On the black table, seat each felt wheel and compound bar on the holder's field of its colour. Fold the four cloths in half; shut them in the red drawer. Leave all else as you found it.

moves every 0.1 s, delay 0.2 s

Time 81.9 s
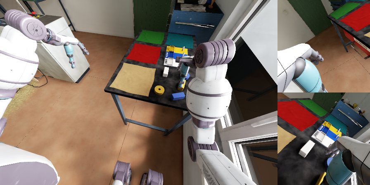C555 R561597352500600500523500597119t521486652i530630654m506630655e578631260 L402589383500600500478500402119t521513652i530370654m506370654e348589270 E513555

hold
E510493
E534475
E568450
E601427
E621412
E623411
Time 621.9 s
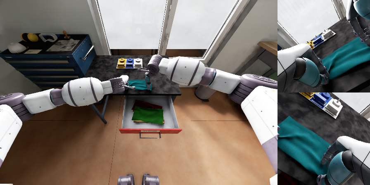C552 R519643384500595469500531595034t521531653i530585654m506585655e617571313 L472644384500598521500521402000t522450654i530438655m506437655e368581296 E500552

R500503499
hold
R500502499
hold
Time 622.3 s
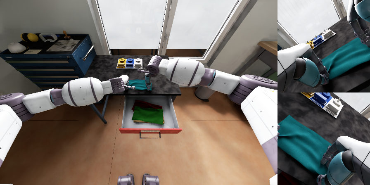C552 R519644383500595469500531595034t521531653i530585654m506585654e617572313 L472644384500598521500521402000t522450654i530438655m506437655e368581296 E500552

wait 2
Ri500500501
R500501501
R500502503
R500502506
R499502507
R499502508
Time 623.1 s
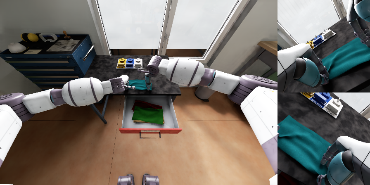C552 R519644384500595469500531595033t521531653i530583655m506585654e616572313 L472644384500598521500521402000t522450654i530438655m506437655e368581296 E500552

R499503509i501504500
R499503510i501505500
R499503510i501507501m499502501 L500501500
R499503510m499503501
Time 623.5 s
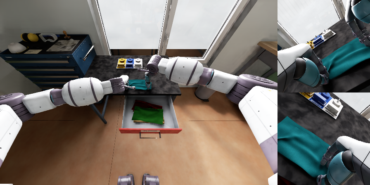C552 R519645387500595469500531595032t521531653i530581654m506584654e615572314 L472644384500598521500521402000t522450654i530438655m506437655e368581296 E500552

R499503509i500508502m500504501
R499504508
R499504507i500509502m500505502
R500503507i500510502
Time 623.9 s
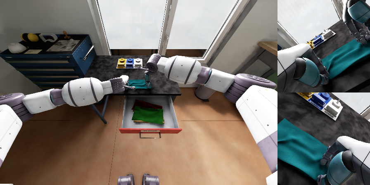C552 R518645390500595469500531595032t521531653i530582654m505583654e613572316 L472644384500598521500521402000t522450654i530438655m506437655e368581296 E500552

R500503505i500511502
Ri500511502m500505502
hold
Ri500511501
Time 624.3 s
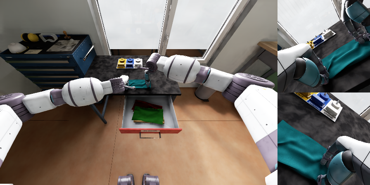C552 R518644393500595469500531595033t521531653i530583654m506584654e612572316 L472644384500598521500521402000t522450654i530438655m506437655e368582296 E500552

R500504502i500511501m500505501
Ri500511501
Ri500511502m500505501
hold
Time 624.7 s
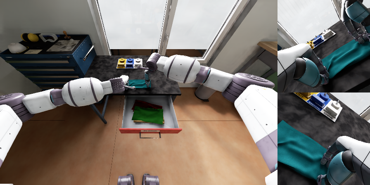C552 R518644393500595469500531595034t521531653i530584654m506585655e612572316 L472644384500598521500521402000t522450654i530438655m506437655e368582296 E500552

hold
R500504503i501510502
R500504505
R500504508
R499504509
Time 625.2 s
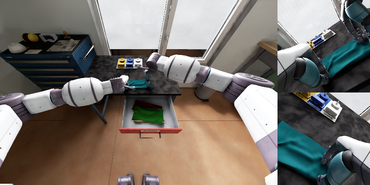C552 R518644393500595469500531595035t521531653i530585655m506587655e612572317 L472644384500598521500521402000t522450654i530438655m506437655e368582296 E500552

R499504509m500502501
R500504509
R500504508
R500504507m500501501
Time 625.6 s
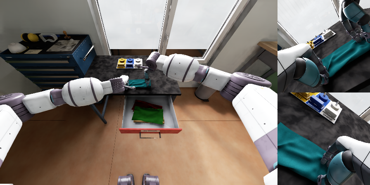C552 R518644396500595469500531595035t521531653i530586655m506587655e610572317 L472644384500598521500521402000t522450654i530438655m506437655e368582296 E500552

R500501504i500509501
R500498502
R500493500
R500489499i500505501m500499499
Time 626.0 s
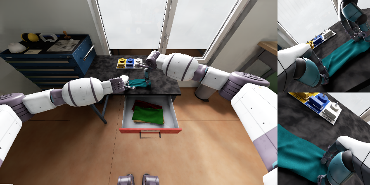C552 R518644398500595469500531595037t521531653i530588655m506587655e609572318 L472644383500598521500521402000t522450654i530438655m506437655e368581296 E500552

R500490498501500500500i500498500m500498499
R500495497502500500500i500493499
R501498495503500500500i500492499
R501497493505500500500i500494499
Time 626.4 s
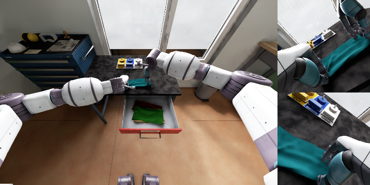C552 R518640397500595470500530595039t521530653i530593656m506586655e610571318 L472644383500598521500521402000t522450654i530438655m506437655e368581296 E500552

R502496490507500500500
R501495487509500500500e516498491
R502496486510500500500
R501498486509500500500
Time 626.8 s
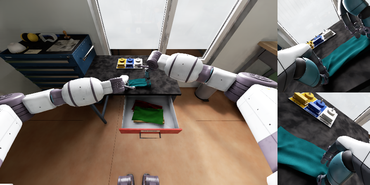C552 R518639394500598478500522598035t521530653i530585655m506586655e613571315 L472644383500598521500521402000t522450654i530438655m506437655e368581295 E500552

R501500485509500500500
R500502485508500500500
R500503486507500500500
R500502489506500500500
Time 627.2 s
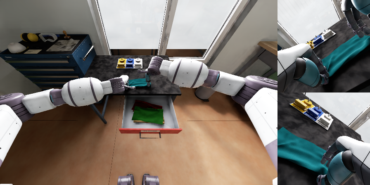C552 R519638389500600492500508600035t521530653i530585655m506586655e620571311 L472643383500598521500521402000t522450654i530438655m506437655e368581295 E500552

R499502493504500500500
R500502496
hold
R500501499500500500500
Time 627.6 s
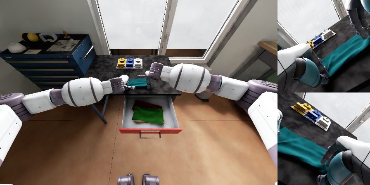C552 R519638385500600499500501600035t521530653i530585655m506586655e623573308 L472643383500598521500521402000t522450654i530438655m506437655e368581296 E500552

R500500500
hold
hold
hold
R500503500
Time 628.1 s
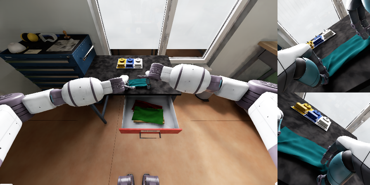C552 R519639385500600499500501600035t521530653i530585655m506586655e623574307 L472643383500598521500521402000t522450654i530438655m506437655e368581295 E500552

R500505501
R500510502e498501501
R499512503501500500500
R500511502
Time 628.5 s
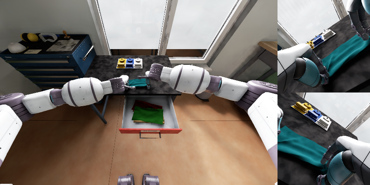C552 R519640385500600499500501600035t521530653i530585655m506586655e623574307 L472643383500598521500521402000t522450654i530438655m506437655e368581295 E500552

R500507501
R500503501
hold
hold
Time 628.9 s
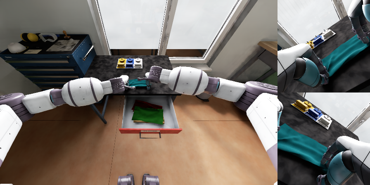C552 R519644386500600500500500600035t521530653i530585655m506586655e622575307 L472643383500598521500521402000t522450654i530438655m506437655e368581295 E500552

hold
R500502500
R500504500
R500505500
R500504500
hold
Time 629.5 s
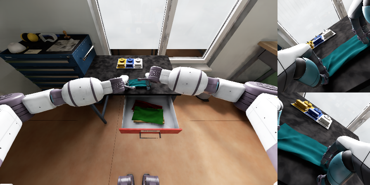C552 R519644386500600500500500600034t521530653i530585655m506585654e622576307 L472643383500598521500521402000t522450654i530438655m506437655e368581296 E500552

R500501500
hold
R500502500
R500503500
hold
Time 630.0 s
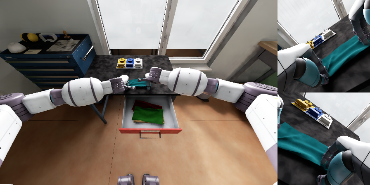C552 R519646386500600500500500600034t521530653i530585655m506585655e622576307 L472643383500598521500521402000t522450654i530438655m506437655e368581296 E500552

R500502500
hold
R500502501
R500502502m500501500
R500502502i500501500
R500502502
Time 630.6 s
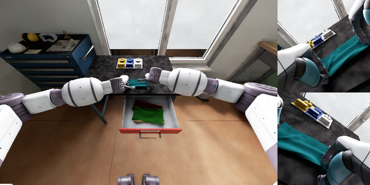C552 R519646386500600501500499600034t521530653i530584655m506584654e622577307 L472644383500598521500521402000t522450654i530438655m506437655e368581296 E500552

R500502502m500502501
R500502502t500501500m500503501
R500502503t500504500i500497500m500498501
R500502504t500506500i500496500m500496501
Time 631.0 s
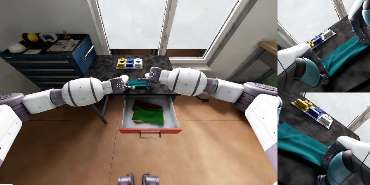C552 R519646387500600500500500600035t521529653i530585654m506584654e622577307 L472643383500598521500521402000t522450654i530438655m506437655e368581296 E500552

R500502505i500496500
R500502504t500506499i500496500m500496500
R500502504t500506499i500496500m500496500
R501502504i500496500m500496500
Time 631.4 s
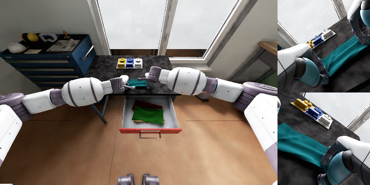C552 R518646388500600500500500600027t521533654i530581654m506579654e621577308 L472643383500598521500521402000t522450654i530438655m506437655e368581296 E500552

R500502504t500504500i500496500m500496500
R500502504t500503501i500496501m500496501
R500501504i500496501m500497501
R501502504t500505500i500495500m500496501
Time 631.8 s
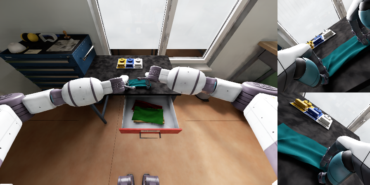C552 R518646390500600500500500600016t521538653i530575654m506574654e621577308 L472643383500598521500521402000t522450654i530438655m506437655e368581296 E500552

R501502504t500508499i500494499m500495500
R501502504t500508499i500494500m500495500
R500502503t500507499i500495500m500495500
R500502502t500506500i500495500m500495500
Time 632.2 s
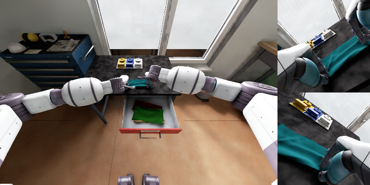C552 R518646391500600500500500600006t521542654i530569654m506568654e620577308 L472644383500598521500521402000t522450654i530438655m506437655e368581296 E500552

Ri500494499m500495500
Rt500507499m500496500
R501503500t500505499i500497499m500499500
Rt501509498i500496499m500498499
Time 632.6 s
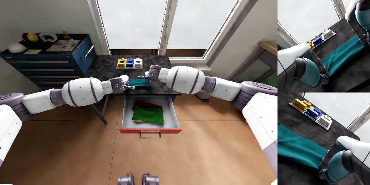C552 R518646392500600500500500600000t521545654i530564655m506563655e620577309 L472643383500598521500521402000t522450654i530438655m506437655e368581296 E500552

Rt501514496i499493497m500497498
Rt502517495i499491497m500496498
Ri499491497m501495498
hold
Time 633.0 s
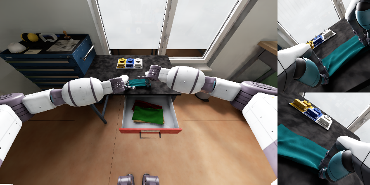C552 R518646392500600500500500600000t521546654i530563655m506562654e620577309 L472643383500598521500521402000t522450654i530438655m506437655e368581296 E500552

hold
Rt502516495i500491497m500496498
hold
R501502501 L500500501
R501500501 L500498501
R501496501 L500495502498500500500
R500491500 L500491502497500500500
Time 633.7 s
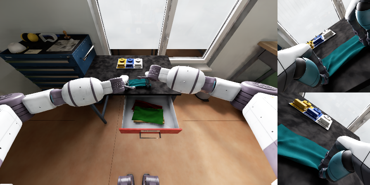C552 R518646391500600500500500600000t521546654i530562655m506561654e620577309 L472643383500598521500521402000t522450654i530438655m506437655e368581296 E500552

R500485500 L501487503496500500500
R501481499 L501483503496500500500
R501478500 L501480504496500500500
R501477500500499500500e504487503 L501479504495499500500
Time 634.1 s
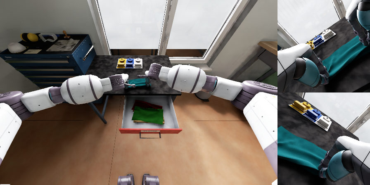C552 R518642391500600500500500600000t521548654i531562655m506561654e620575309 L473640384500598517500517402000t522450654i530438655m506437655e368579297 E500552

R501476500499498500500e504485503 L501480504495499500500e503486510
R501477500e504487502 L501480505496498500500
R501476500500499500500e503489502 L501479505496499500500
R501478499500498500500e504489501 L501480504496499500500
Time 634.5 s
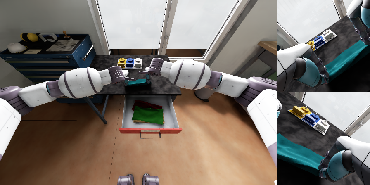C552 R519633391500600500499500600000t521548654i531562655m506561654e622571309 L473632385500599511501511401000t522450654i530438655m506437655e369575300 E500552

R501477500 L500479505497499500500
R502477501 L501479505497498500500
R502479498499499500500 L501480504496498501500
R503479496 L502480503495499500500
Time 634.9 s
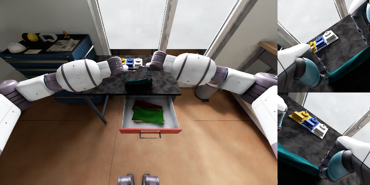C552 R519623391500600500496500600000t521548654i531562655m506561654e623566310 L473624387500600506503506400000t522450654i530438655m506437655e370570303 E500552

R505481492499500500500 L504480500496500500500
R508486487498502500500 L506483496496502500500
R509490483497504500500e509492495 L509486491497503500500
R510493482497504500500 L511489488497504500500
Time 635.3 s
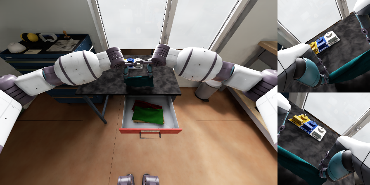C552 R521615390500600499496501600000t521548654i531562655m506561654e625563309 L474615388500600501505501400000t522450654i530438655m506437655e372567306 E500552

R509494484498503499500 L511492487498504500500e502493504
R507496486498503499500 L509495489498503500500
R505496490498502500500 L506496493498502500500
R503498494498502500500 L504497496498502500500
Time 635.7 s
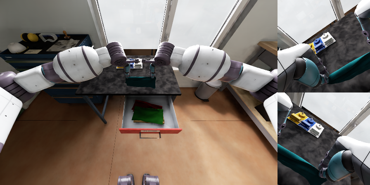C552 R525612383500600496501504600000t521548654i531562655m506561654e629561307 L478611383500600497499497400000t522450654i530438655m506437655e373564308 E500552

R502499497 L502498498
L501500499
hold
hold
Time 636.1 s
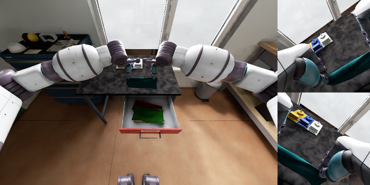C552 R526611379500600494504506600000t521548654i531562655m506561654e631560306 L480609381500600495497495400000t522450654i530438655m506437655e373563309 E500552

hold
hold
hold
hold
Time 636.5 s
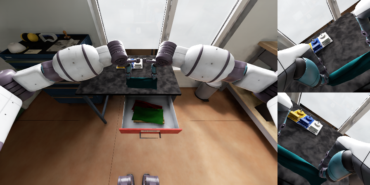C552 R526611379500600494504506600000t521548654i531562655m506561654e631560306 L480609381500600495497495400000t522450654i530438655m506437655e374563309 E500552

hold
hold
hold
hold
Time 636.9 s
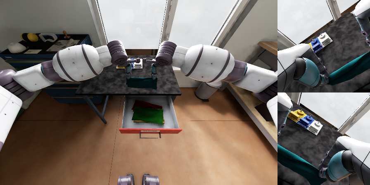C552 R526611379500600494504506600000t521548654i531562655m506561654e631560306 L480609381500600495497495400000t522450654i530438655m506437655e374563309 E500552

hold
hold
R501500498 L501500498
R502501496 L502500496
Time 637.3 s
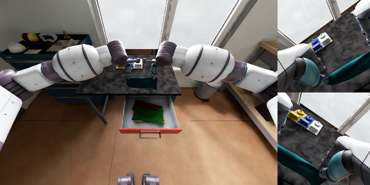C552 R526611379500600494504506600000t521548654i531562655m506561654e631560306 L480609381500600495497495400000t522450654i530438655m506437655e374563309 E500552

R504501492499500500500 L504501492498500500500
R505502488497500500500 L505502488497500500500
R508502483496500500500 L507503483497500501500
R509504478496500500500e512497490 L509503479496500501500
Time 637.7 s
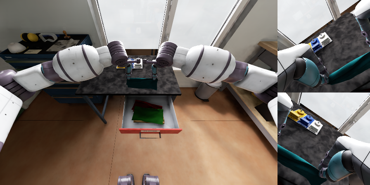C552 R527611378500600494503506600000t521548654i531562655m506561654e632560305 L481610379500600494497494400000t522450654i530438655m506437655e374564309 E500552

R510504477495500500500 L511503477495500500500
R511504477495500500500 L510503477495500500500
R510502478495500501500 L510503477495500500500e504500503
R510503477495500501500 L510504477495500500500
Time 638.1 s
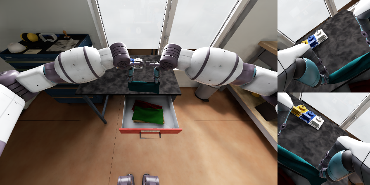C552 R530612369500599488503512599000t521548654i531562655m506561654e636559301 L484611371500599489497489401000t522450654i530438655m506437655e375565310 E500552

R510504477495500500500 L510504478495500501500
R510505477495500500500 L510504477495501501500
R509505477495500500500 L509505477495501500500
R507506477495500500500e509497490 L507506477495500500500
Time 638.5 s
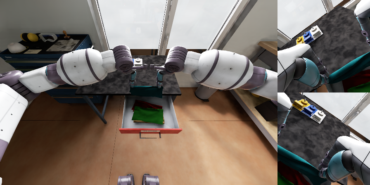C552 R535613360499598482503518598000t521548654i531562655m506561654e641559296 L488612361500598482497482402000t522450654i530438655m506437655e377566311 E500552

R505508477495500500500 L505508477495500500500
R504509478495500500500 L504509478495500501500
R504511478494500500500 L504511479495500501500e502504500
R503511478494500500500 L504511479495500500500
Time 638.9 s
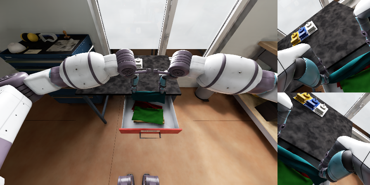C552 R538616350499597476503524597000t521548654i531562655m506561654e645559291 L492615351499597476497476403000t522450654i530438655m506437655e379569311 E500552

R503511478495501500500 L503510478495501500500
R503511478495501500500 L503511477495501500500
R502511477495500500500 L503510478495500500500
R503511477495500500500 L503511478495500501500
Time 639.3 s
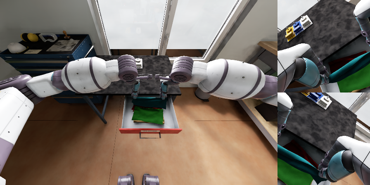C552 R539620340499595469504531595000t521548654i531562655m506561654e647560288 L493619342499595469496469405000t522450654i530438655m506437655e379571310 E500552

R503511478495500500500 L503511478495501501500
R503511478495500500500e505500493 L504511478495501500500
R503510479494501500500 L503511479494500500500
R503510479494501501500 L502511479494500500500e502505499
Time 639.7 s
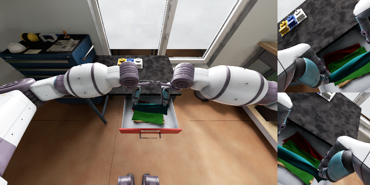C552 R540625331499593463504537593000t521548654i531562655m506561654e649562284 L494624333498593463496463407000t522450654i530438655m506437655e380575309 E500552

R502510478495500501500 L502510478495500500500
R501511477497500500500 L501510477496500500500
R501511476497500500500 L501511476497500501500
R500511476497500500500 L500511477497500501500
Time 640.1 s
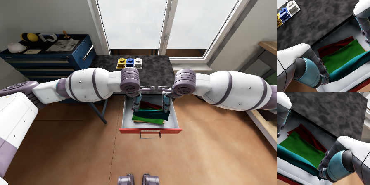C552 R542629321498590456504544590000t521548654i531562655m506561654e651562281 L496628323498590456496456410000t522450654i530438655m506437655e381578308 E500552

R500509480497500500500 L500509480
R500508484 L500507484498500500500
R500505489498500500500 L500505489
R500503493 L500503493
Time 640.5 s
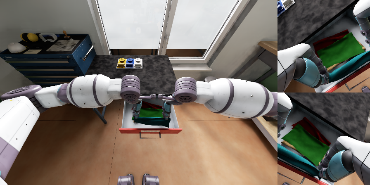C552 R542633312498588453505547588000t521548654i531562655m506561654e652565278 L496632314498588453496453412000t522450654i530438655m506437655e381582306 E500552

L500501497499501500500
hold
hold
R500501500
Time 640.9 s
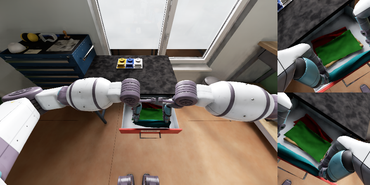C552 R542634308498587451505549587000t521548654i531562655m506561654e653565277 L496633311498588452496452412000t522450654i530438655m506437655e381583305 E500552

R500502500501500500500 L500501501
R500503500 L500503501501500500500
R500505501502501500500 L500506502502500500500
R500508502503501500500e500500500 L500508503503501500500
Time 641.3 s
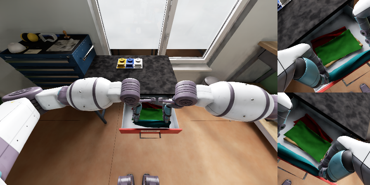C552 R542635308498587452505548587000t521548654i531562655m506561654e653565277 L496633311497587452495451413000t522450654i530438655m506437655e381583305 E500552

R500511503503501500500 L500511505503501500500
R500512505504501500500 L500512507504501499500e498501497
R500512507505501500500 L500512509505501499500e497500497
R500511509505501499500 L500511510505501499500
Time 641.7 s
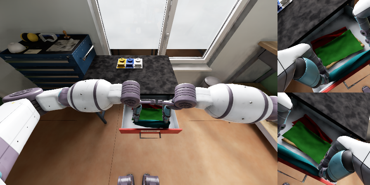C552 R542638309497589455506546589000t521548654i531562655m506561654e653566276 L496636312497589454494454411000t522450654i530438655m506437655e380584305 E500552

R500511510505502499500 L500511511505501500500
R500510511505502500500 L500510513505501500500
R500509512505501500500 L500508513505501499500
R501508513505501499500 L500507513504501499500
